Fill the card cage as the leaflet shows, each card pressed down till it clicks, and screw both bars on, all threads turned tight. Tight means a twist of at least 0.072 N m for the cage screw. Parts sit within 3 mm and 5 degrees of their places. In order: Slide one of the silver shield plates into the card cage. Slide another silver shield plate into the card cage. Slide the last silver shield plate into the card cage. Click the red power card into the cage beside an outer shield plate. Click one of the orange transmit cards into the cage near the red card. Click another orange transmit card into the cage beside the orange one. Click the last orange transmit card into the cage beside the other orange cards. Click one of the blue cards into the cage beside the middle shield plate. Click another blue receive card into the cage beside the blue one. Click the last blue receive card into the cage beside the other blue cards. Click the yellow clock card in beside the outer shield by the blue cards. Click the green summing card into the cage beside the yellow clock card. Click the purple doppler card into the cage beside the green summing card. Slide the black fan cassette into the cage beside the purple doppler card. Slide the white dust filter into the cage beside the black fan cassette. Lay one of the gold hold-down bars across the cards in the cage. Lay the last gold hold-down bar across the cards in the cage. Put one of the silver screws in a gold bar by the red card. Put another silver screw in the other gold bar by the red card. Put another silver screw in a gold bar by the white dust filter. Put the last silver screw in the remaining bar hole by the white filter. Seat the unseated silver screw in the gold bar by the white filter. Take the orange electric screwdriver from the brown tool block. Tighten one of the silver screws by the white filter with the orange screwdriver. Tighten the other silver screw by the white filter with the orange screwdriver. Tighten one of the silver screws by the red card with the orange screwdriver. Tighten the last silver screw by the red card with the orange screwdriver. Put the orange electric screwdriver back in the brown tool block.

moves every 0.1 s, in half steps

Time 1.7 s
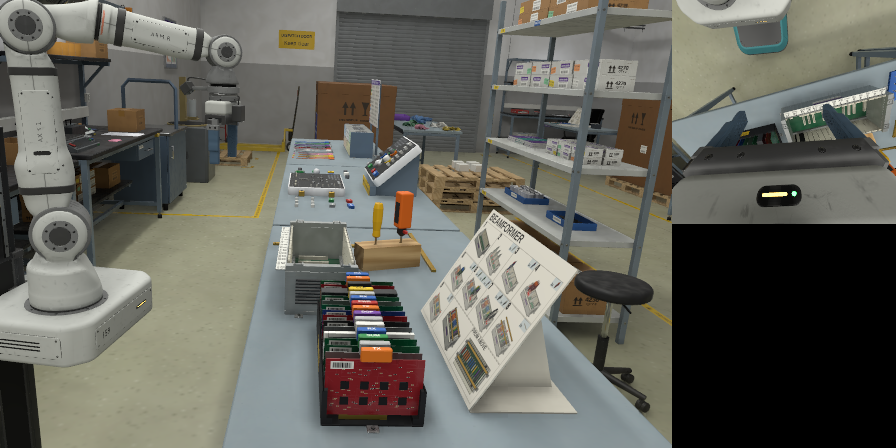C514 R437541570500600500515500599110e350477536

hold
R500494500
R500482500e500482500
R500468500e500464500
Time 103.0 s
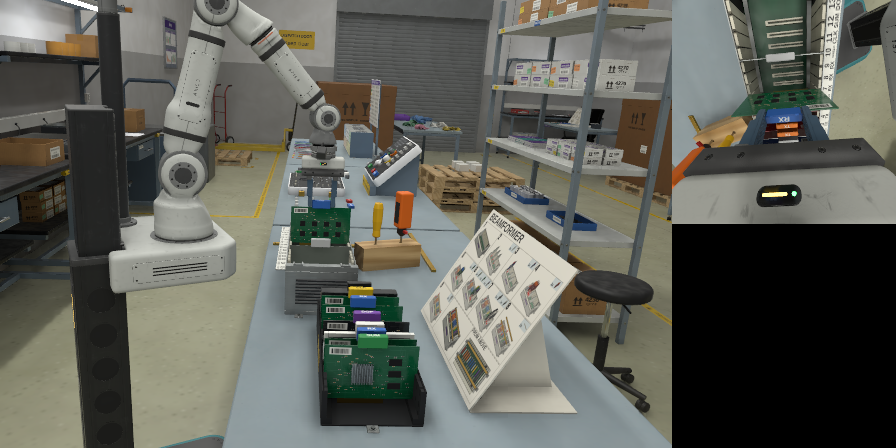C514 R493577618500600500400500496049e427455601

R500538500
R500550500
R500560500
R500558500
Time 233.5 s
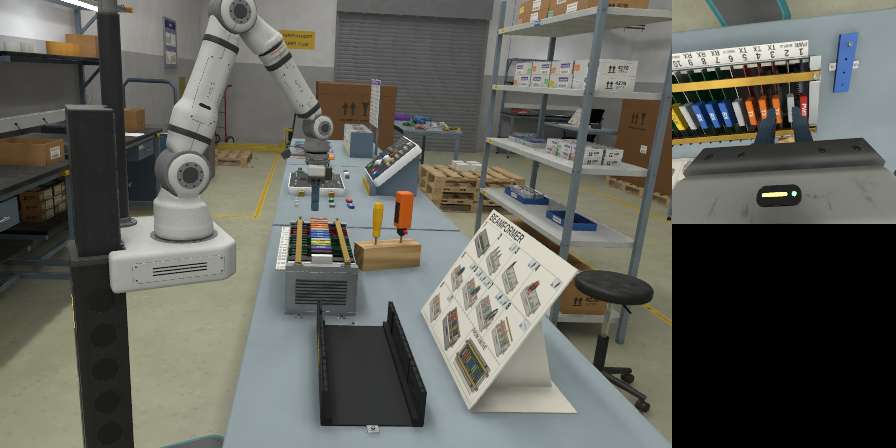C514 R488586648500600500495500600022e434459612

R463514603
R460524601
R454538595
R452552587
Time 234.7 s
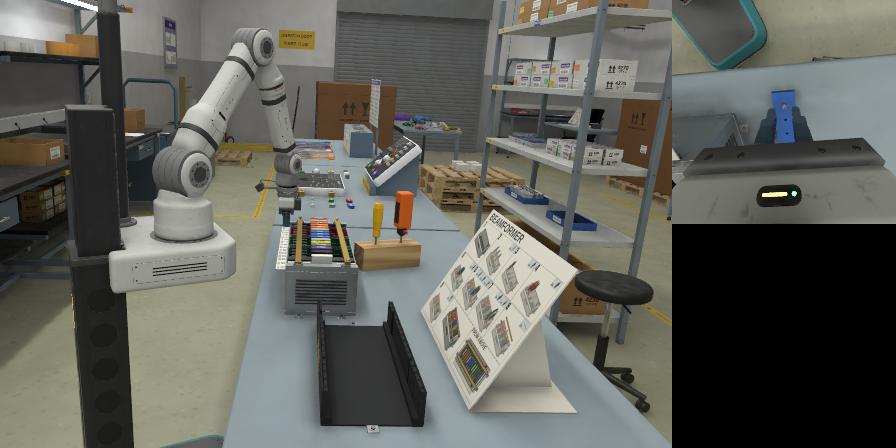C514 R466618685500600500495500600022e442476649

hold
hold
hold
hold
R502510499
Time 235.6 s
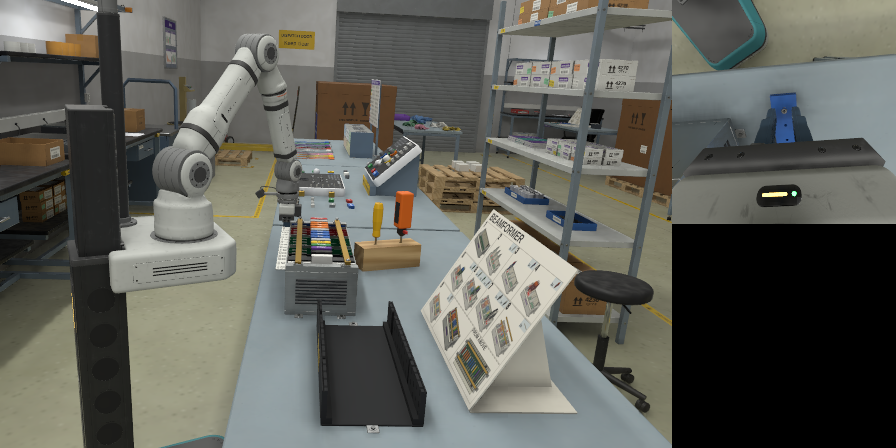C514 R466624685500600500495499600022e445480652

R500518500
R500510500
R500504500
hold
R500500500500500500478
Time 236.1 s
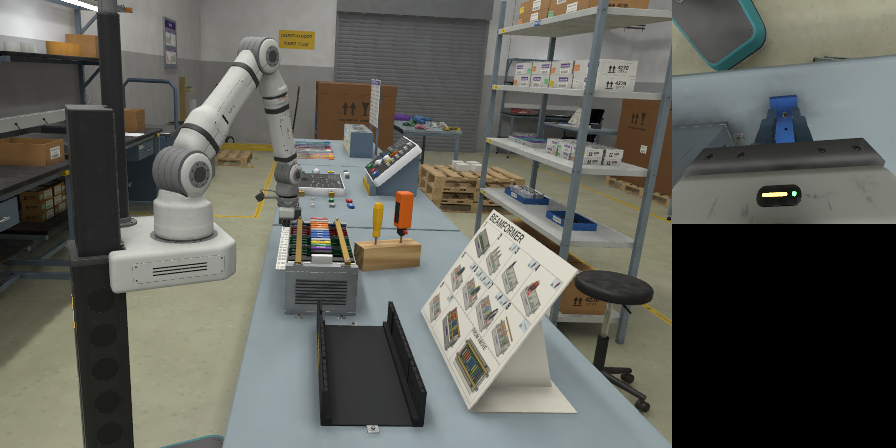C514 R466626685500600501495499600022e446482654

hold
hold
hold
hold
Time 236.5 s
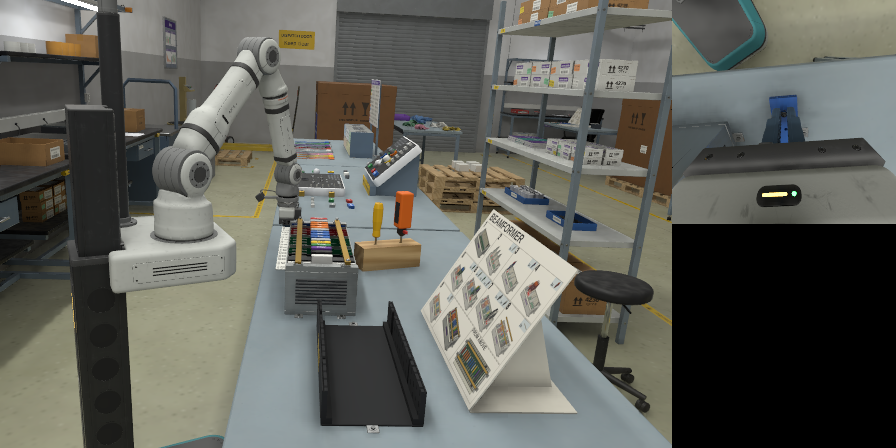C514 R466626685500600500495500600008e446482654

hold
R500496500
R500484500
R499470498
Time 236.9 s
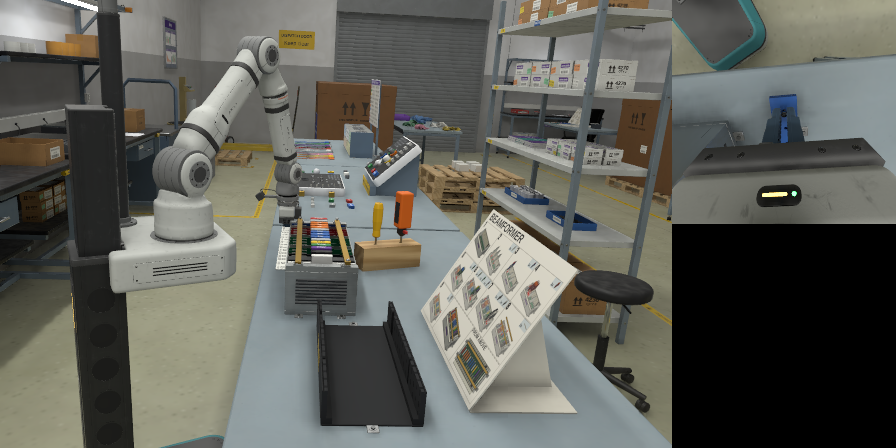C514 R466626685500600500495500600008e445481653

R501450489
R506432482
R509414471
R511404462
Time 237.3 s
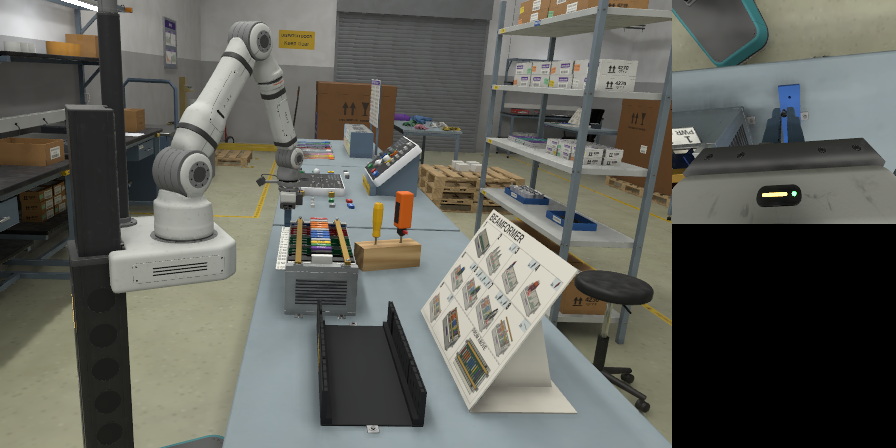C514 R468611681500600501495499600008e440471642

R513406447
R516414434
R518430419
R518444409
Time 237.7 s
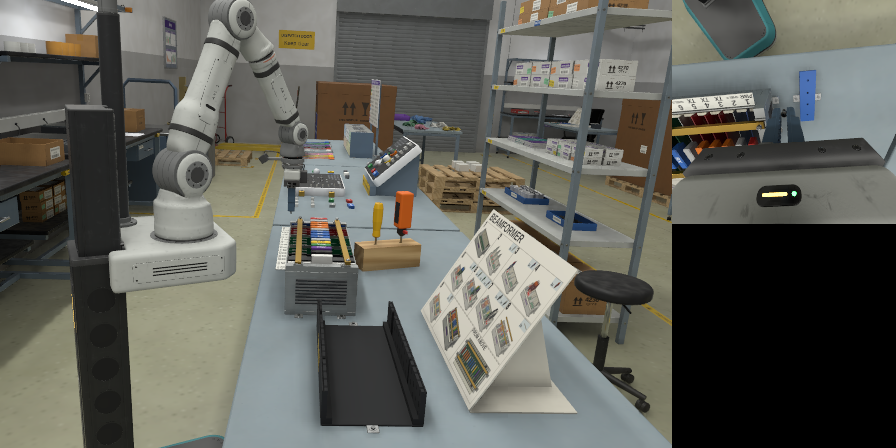C514 R471592667500600501495499600008e432460623

R518460400
R518470394
R517482392
R517490390
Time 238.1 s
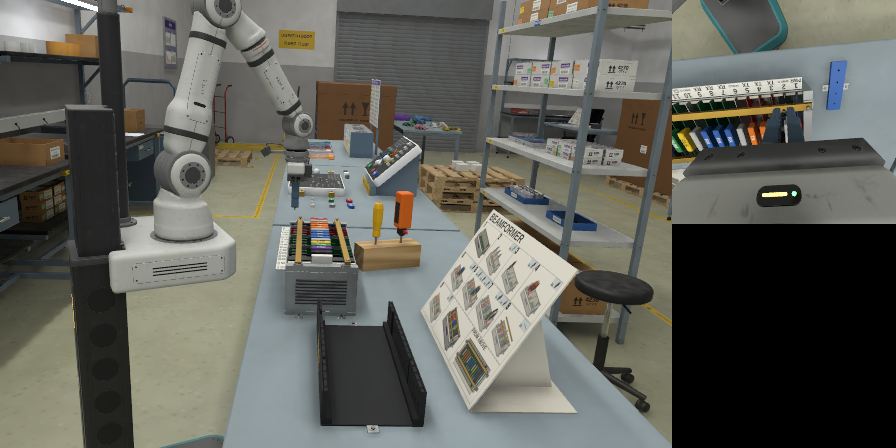C514 R475584644500600501495499600008e425456608

R516496388
R516500388
R515500389
R514500389
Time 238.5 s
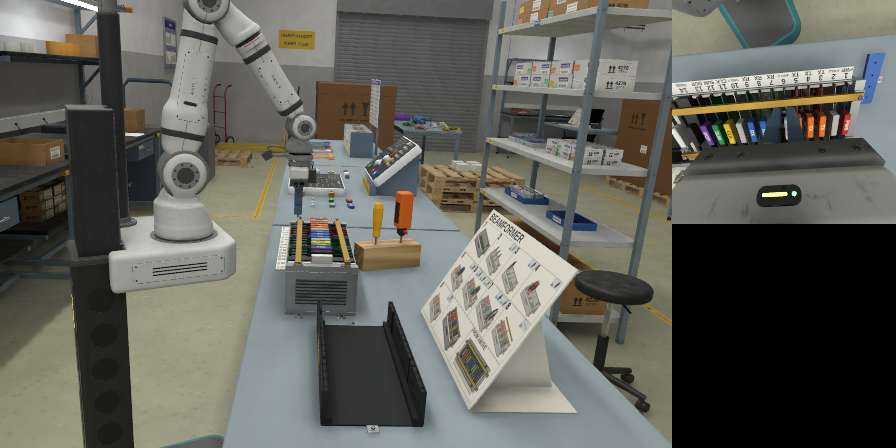C514 R478584623500600501495499600008e420454600

R514502389
R515504389
R513506389
R510508388
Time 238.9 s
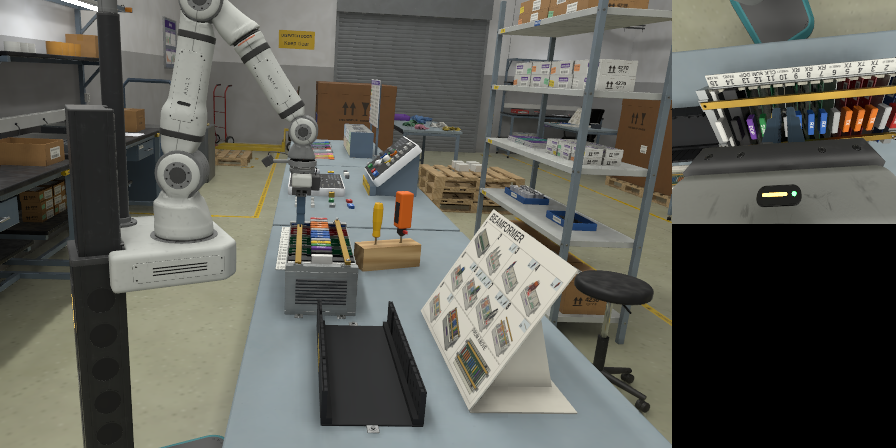C514 R481584595500600501495499600008e421454595

R510512388
R511518390
R508526395
R506528403
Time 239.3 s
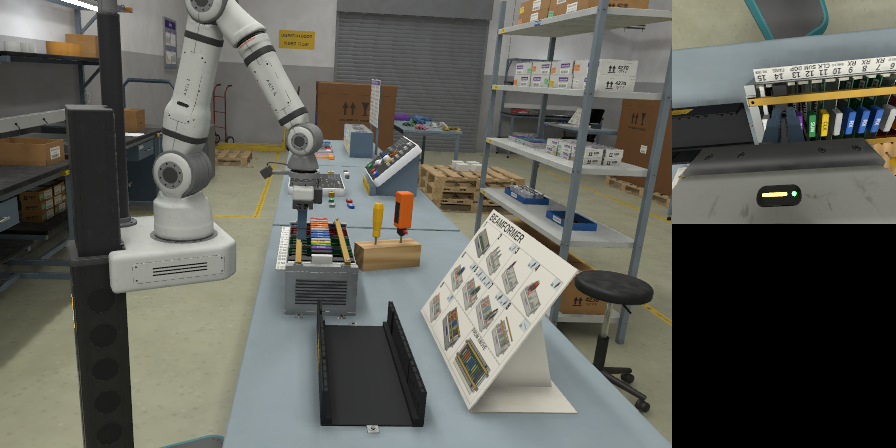C514 R482588572500600501495499600008e428456589

R504522429
R503516456
R503510479
hold
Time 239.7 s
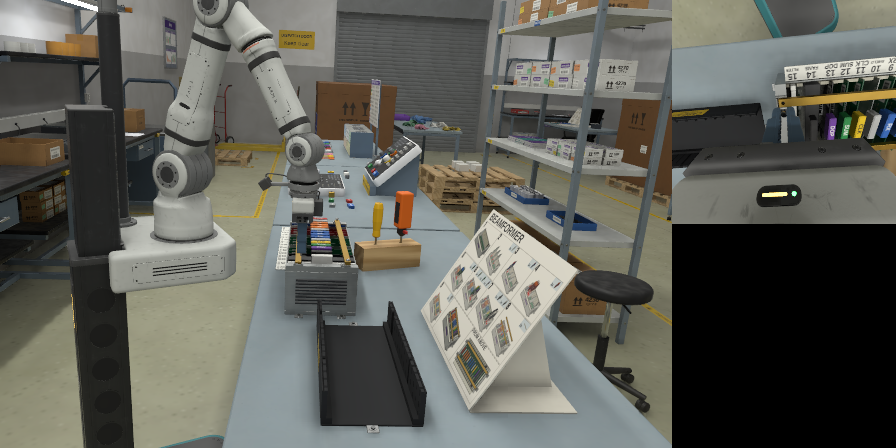C514 R483591561500600501495499600008e433457583

hold
hold
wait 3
R498502501
R496504499
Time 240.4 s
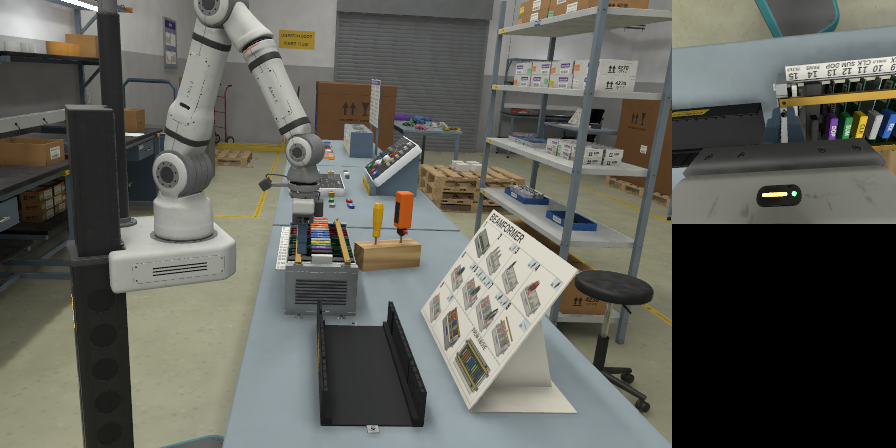C514 R483592561500600500495500600008e433457583

R494508500
R494508500
R496508501
R496510501
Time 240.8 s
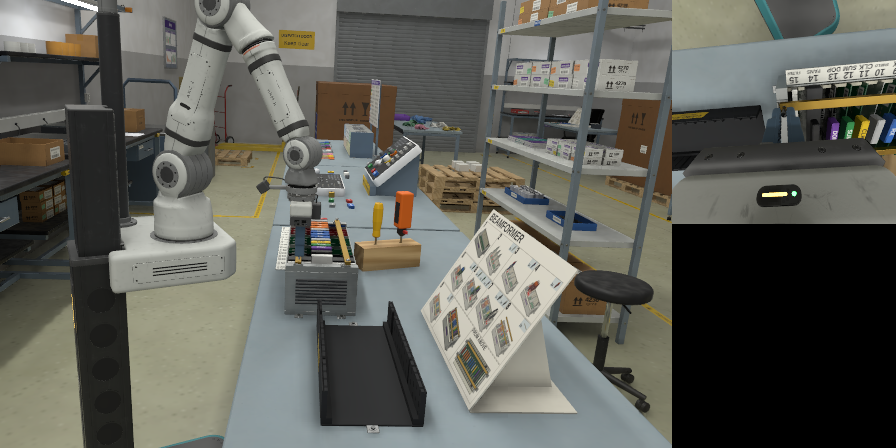C514 R482593561500600500495500600008e434458583

R498510501
R500510500
R500510500
R500510500
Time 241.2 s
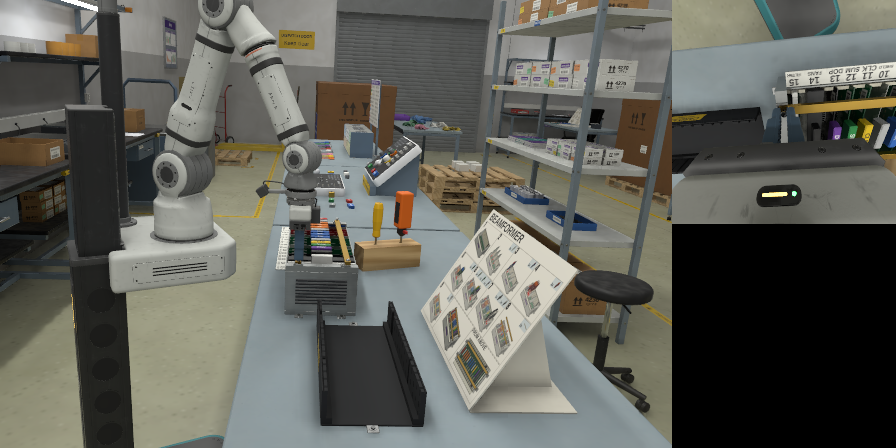C514 R481596561500600500495500600008e436459582

R500510500
R500500500
hold
hold
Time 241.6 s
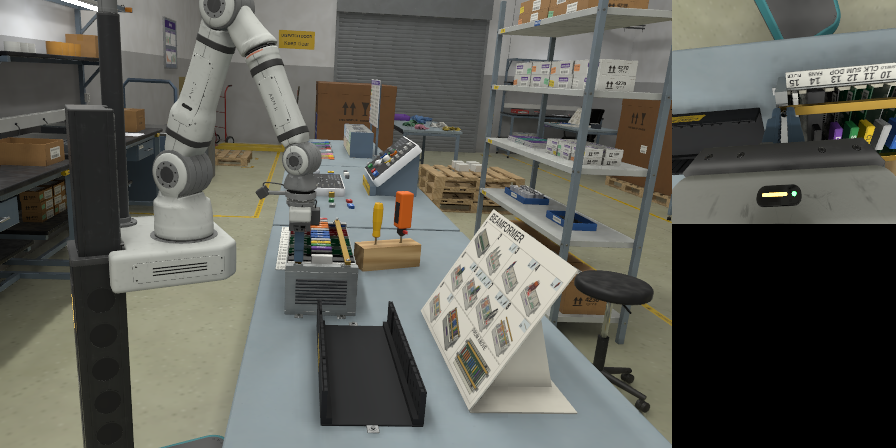C514 R481596561500600500495500600008e436459582

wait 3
R500500500500500500510
R500500500500500500508
hold
hold
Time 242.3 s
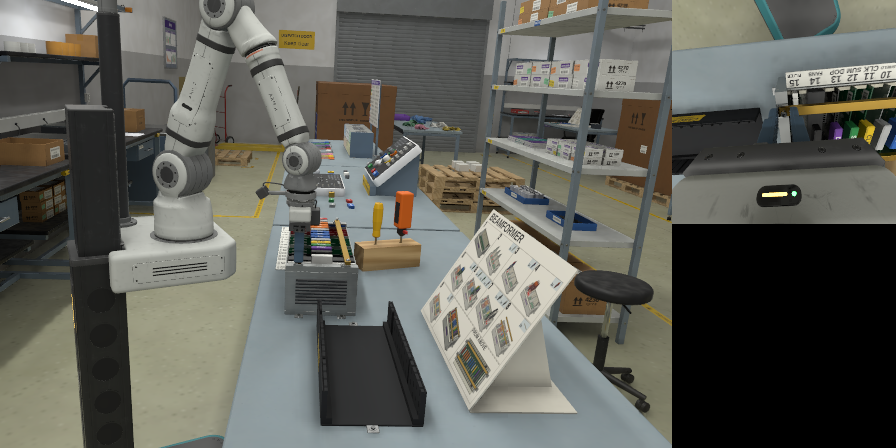C514 R481596561500600500495500600016e437459582

hold
R500490500
R500478500
R517466502
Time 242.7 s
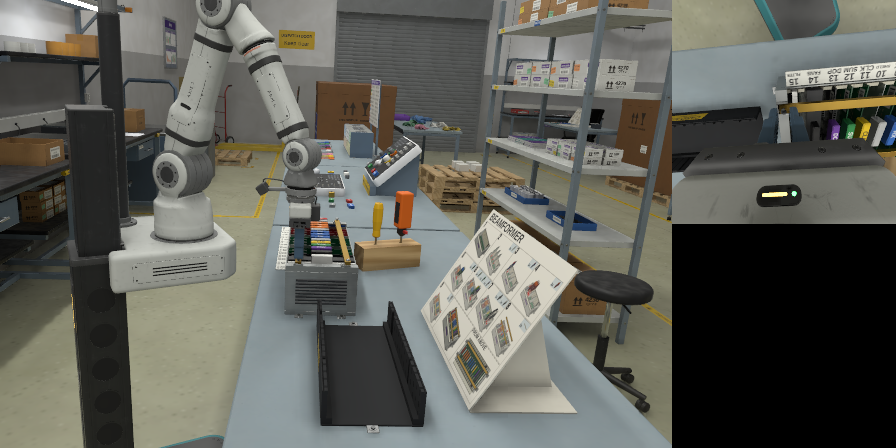C514 R482593561500600500495500600016e434458583

R544456501500500500506
R568460501
R587474500500502500500
R589494502
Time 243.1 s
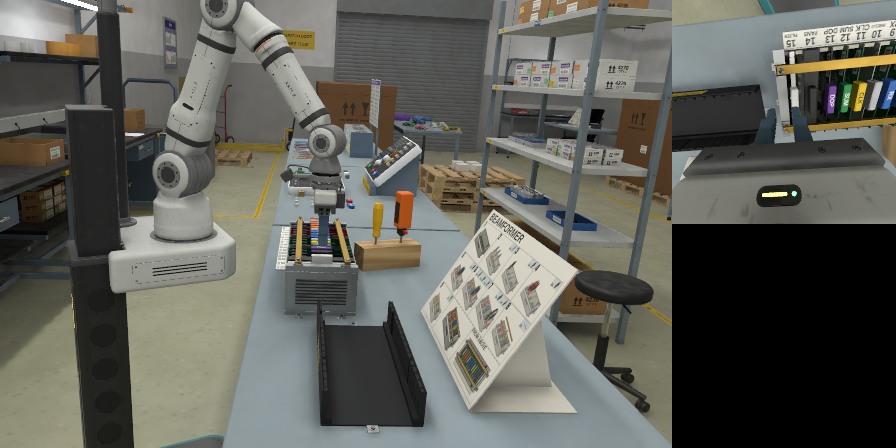C514 R498586561500600500496500600022e437458584

R586510505499500498500
R563514504
R538512503
R519508501
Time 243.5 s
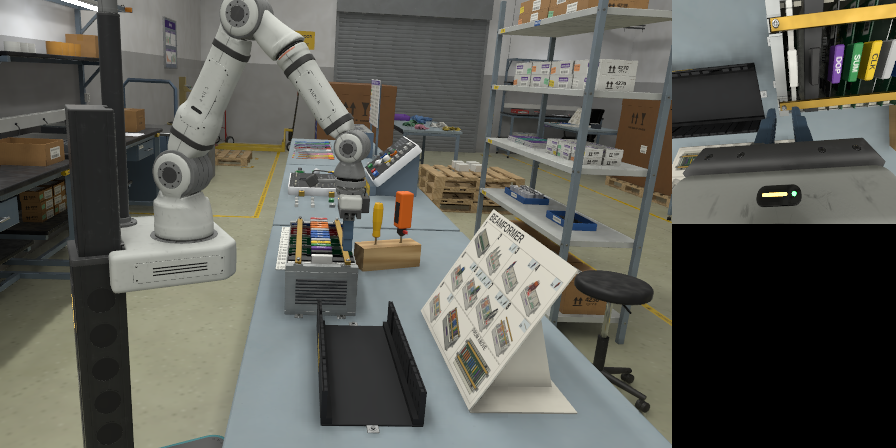C514 R509589562500600500496500600022e447463582

hold
hold
hold
hold
hold
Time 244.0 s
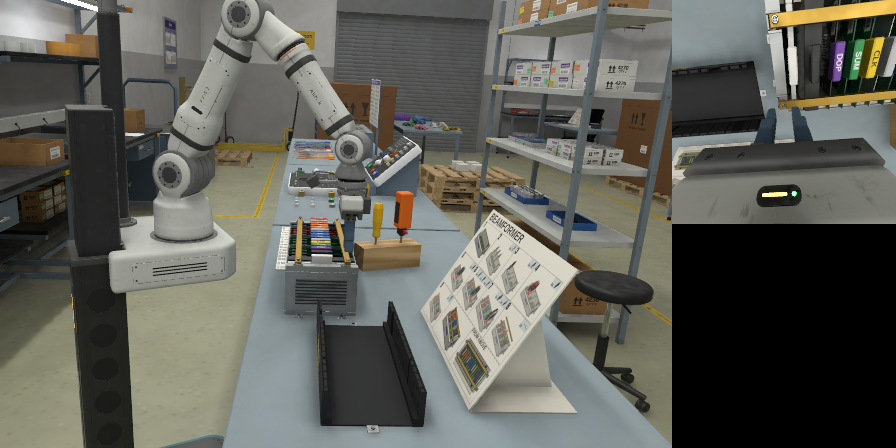C514 R510589562500600500496500600022e448463582

R500510500
R500518500
R500522500
R500522500
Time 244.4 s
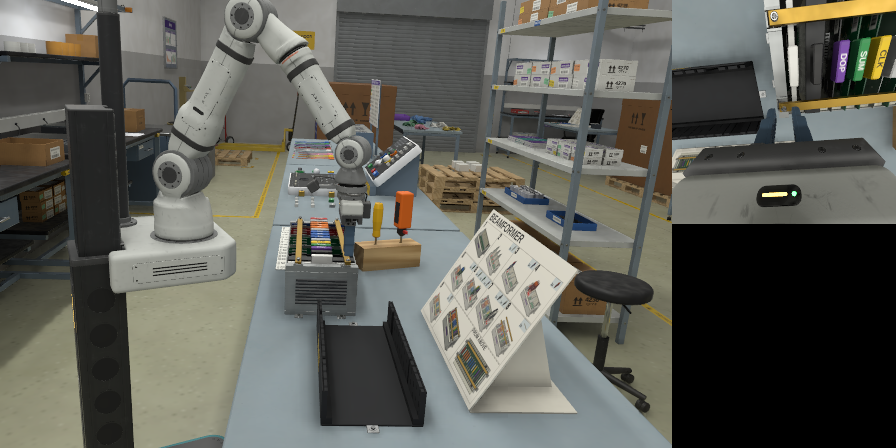C514 R510592562500600500496500600022e450464581

R500520500
R500518500
hold
hold
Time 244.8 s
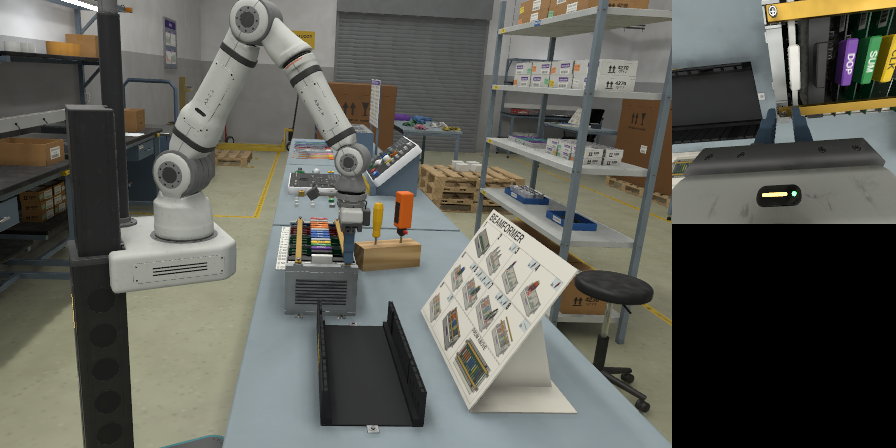C514 R510596562500600500496500600022e453466581

R500500500500500500478
hold
hold
hold
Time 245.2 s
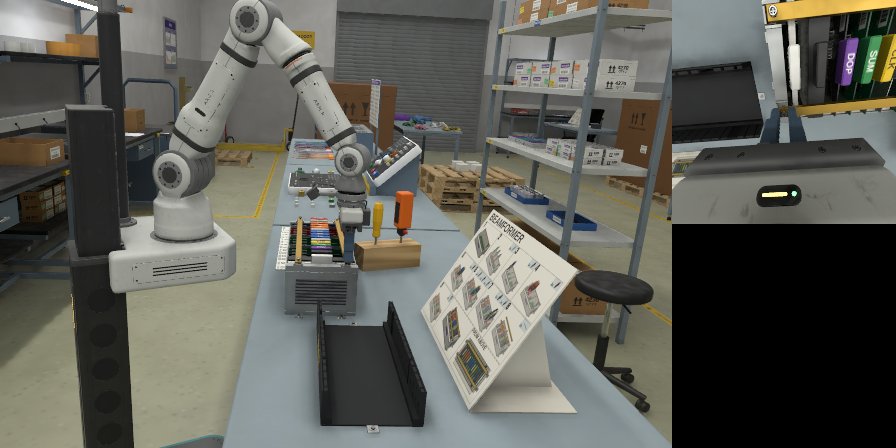C514 R510596562500600500496500600009e453466580

hold
hold
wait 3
R498498499
R496498499
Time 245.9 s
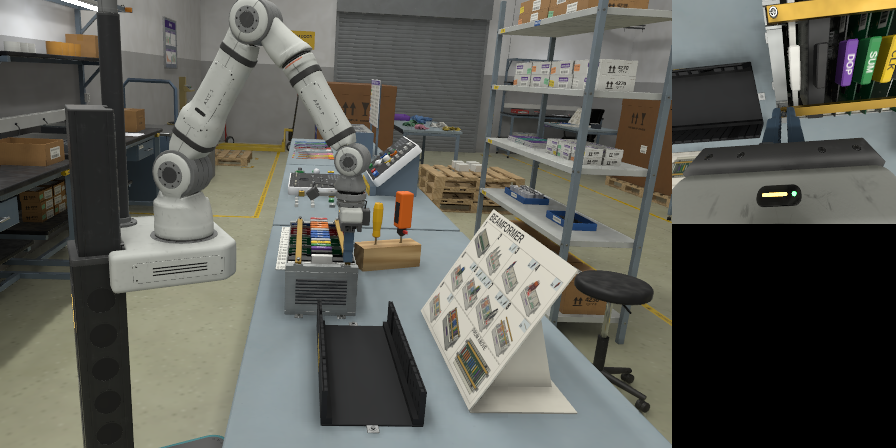C514 R510596562500600500496500600008e453466580

R496498499
R496500499
R496500499
R498502499
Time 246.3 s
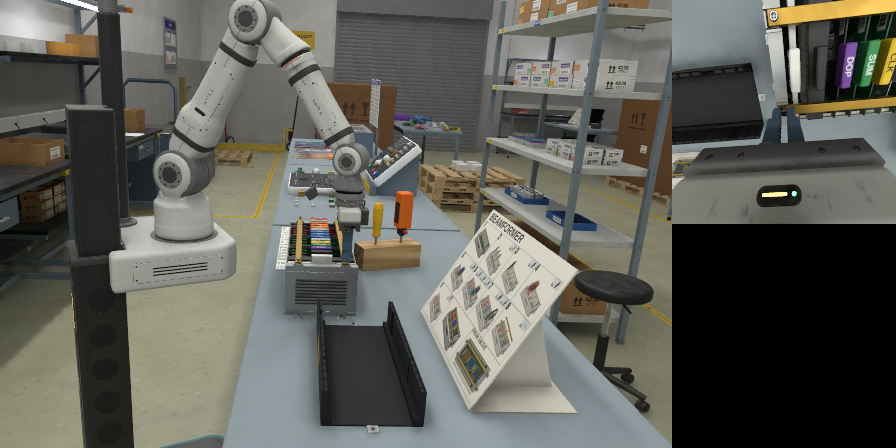C514 R509596562501600500496500600008e452465580

R498504499
R498504499
R498500499
hold
hold
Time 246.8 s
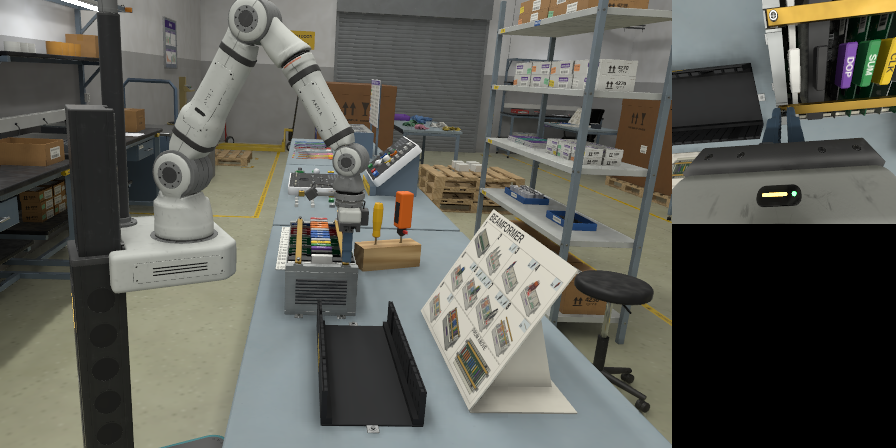C514 R509596562501600500496500600008e452465580

hold
hold
hold
hold
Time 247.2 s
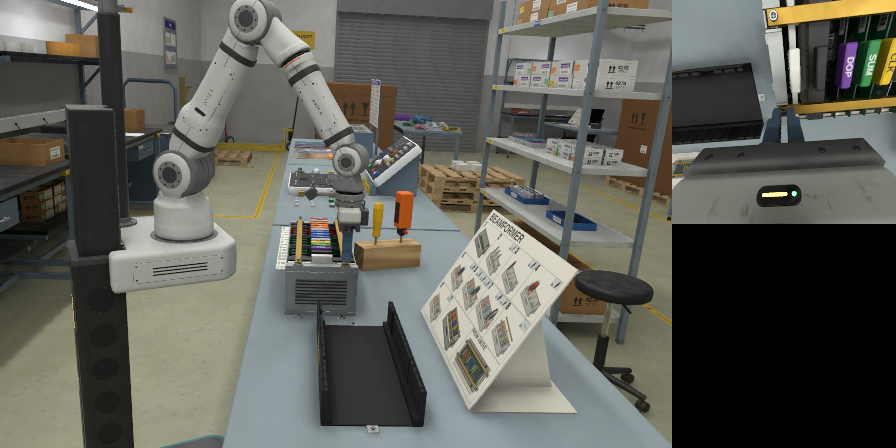C514 R509596562501600500496500600008e452465580

R498502499
R498504499
R498506499
R500500500500500500500
hold
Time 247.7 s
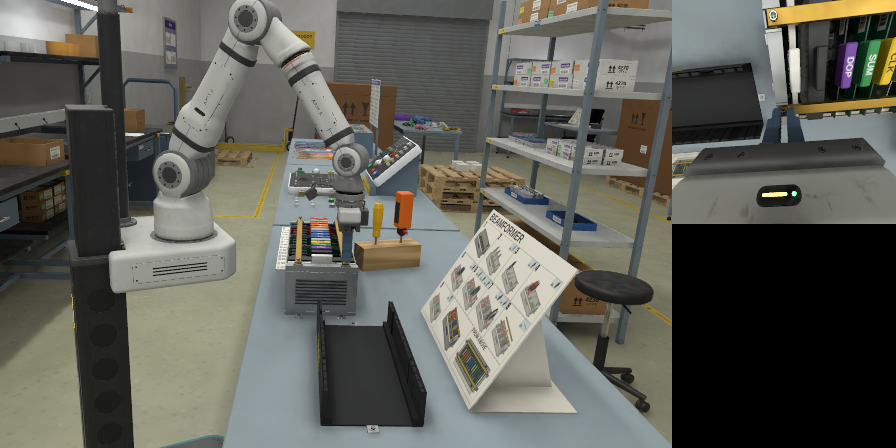C514 R509596562501600500496500600008e452465580

hold
hold
hold
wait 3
R498502499501500502500
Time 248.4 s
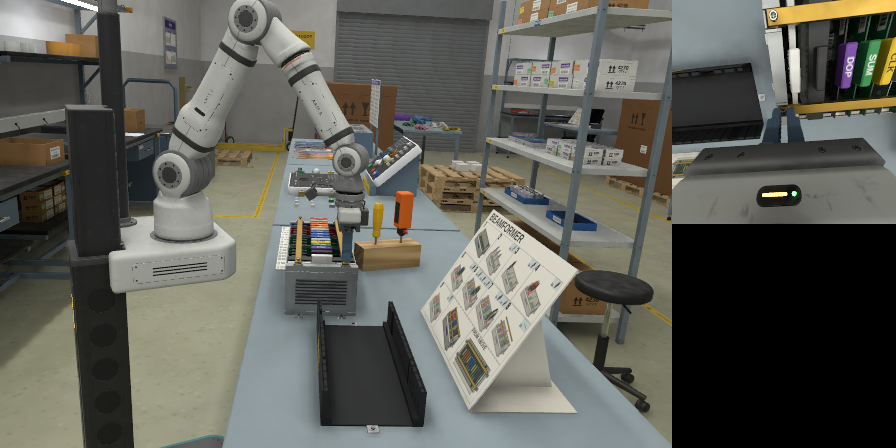C514 R509596562501600500496500600008e452465580

R498504499
R500500500500500500500
hold
hold
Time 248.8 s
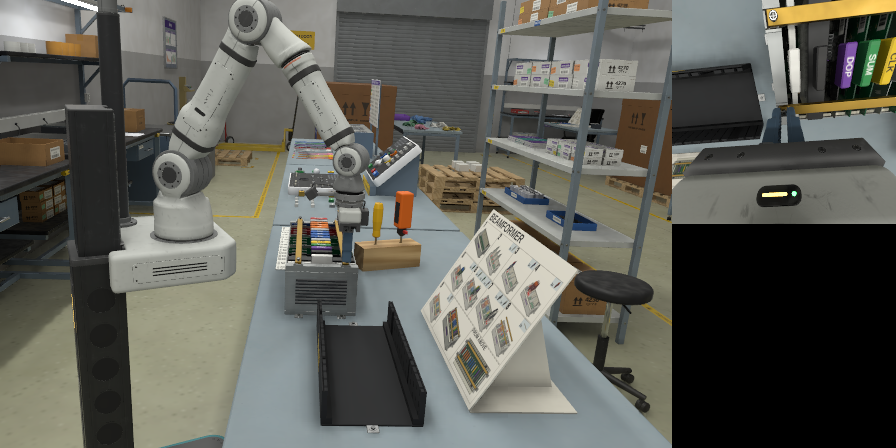C514 R509596562500600500496500600008e452465580

hold
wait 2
R500500500500500500510
R498500499500500500508
hold
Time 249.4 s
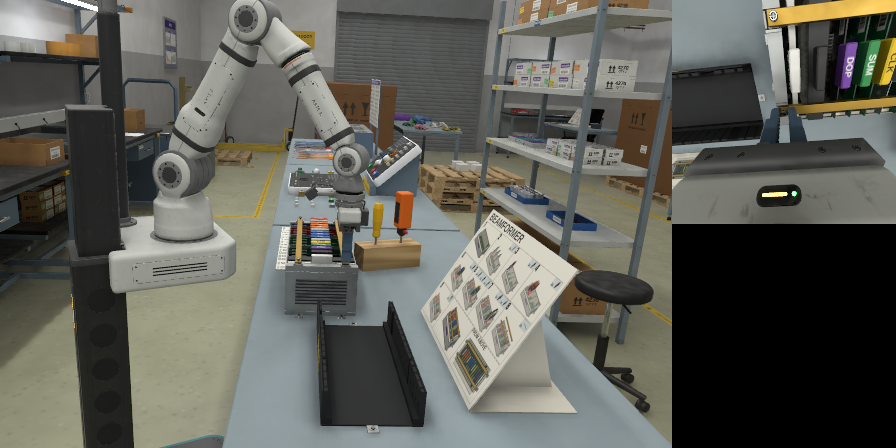C514 R509596562500600500496500600016e452465580

hold
R500498500
R501490502
R500482500
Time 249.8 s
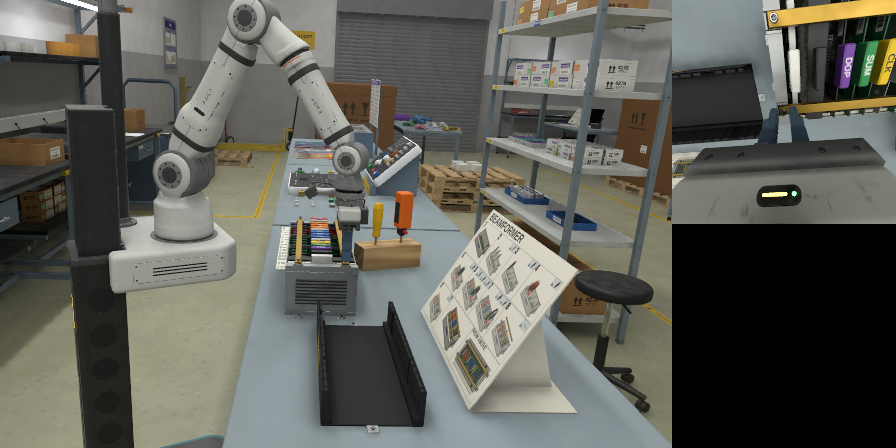C514 R509595562500600500496500600016e452465581

R500478500
R500478500
R500486500
hold
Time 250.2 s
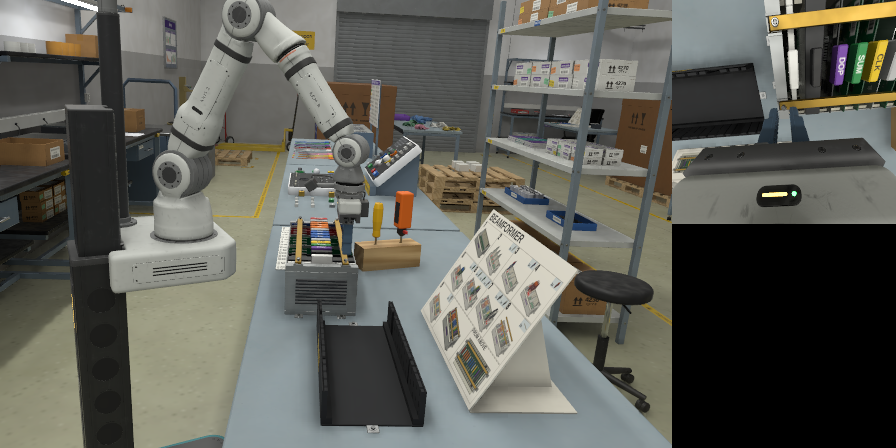C514 R509591562500600500496500600016e449463582

R500500500
hold
R501498502500500500540
R507492511500504500540
R514484523500510500540
R524472545500518500540
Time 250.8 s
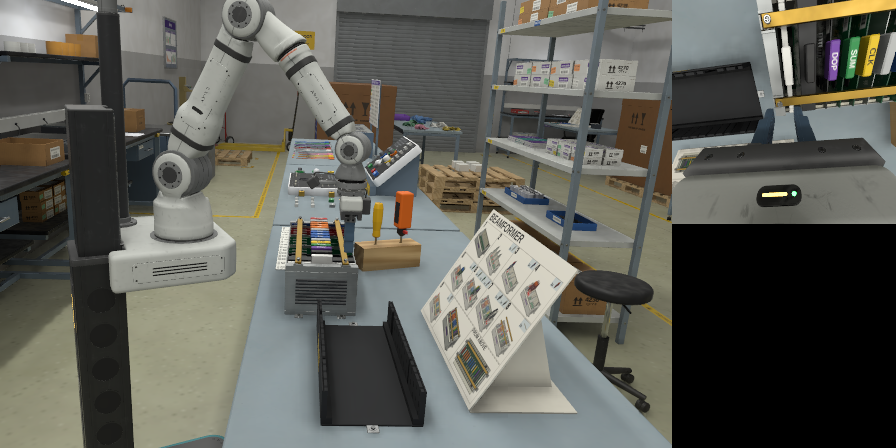C514 R510589564500600500500500600032e448463583

R534460566500526500534
R540458583500532500500
R543462594501534502500
R544468598501534502500
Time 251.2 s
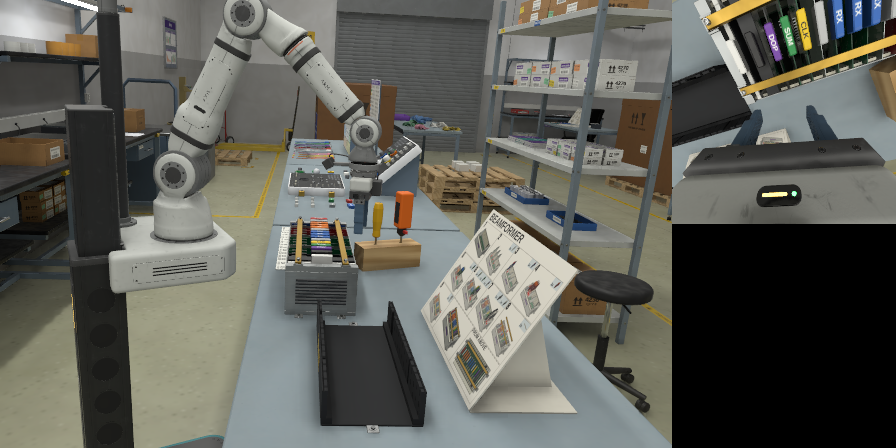C514 R519581581500600499522501597066e448462590

R543472601502532499500
R543474601502532499500
R543474601502532499500
R543476601500532500500
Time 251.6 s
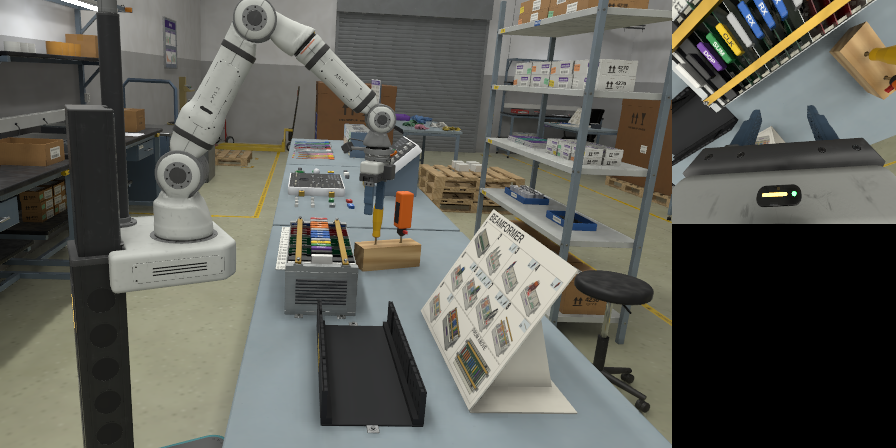C514 R528575604500600500546500589066e451464599

R541478601500532500500
R543478601502534499500
R545478600502534499500
R547478600502534499500
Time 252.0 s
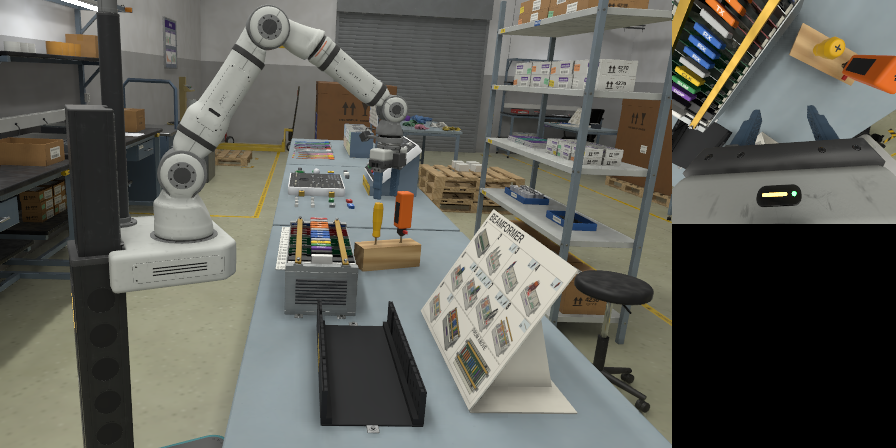C514 R538570626500600499567501575066e457468607

R547480600502534499500
R548484597502536499500
R549490593500538500500
R544502584500536500500
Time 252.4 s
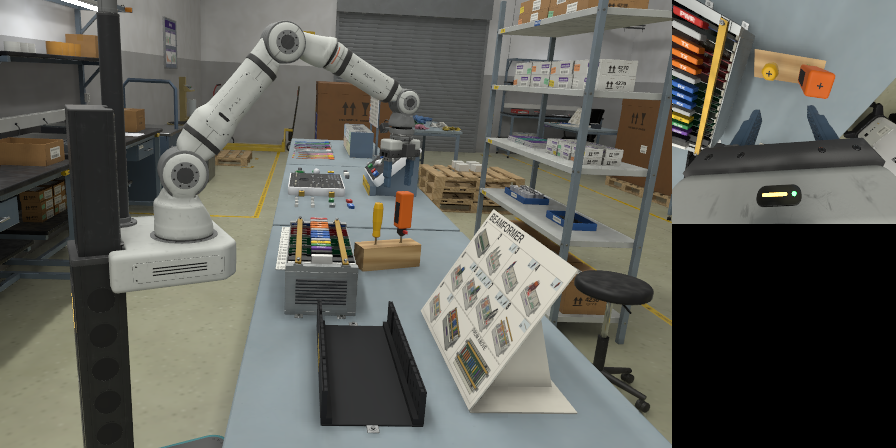C514 R547566645499600500582501557066e466475617

R539512572502534499500
R528512551502526499500
R518508528502516499500
R507504513
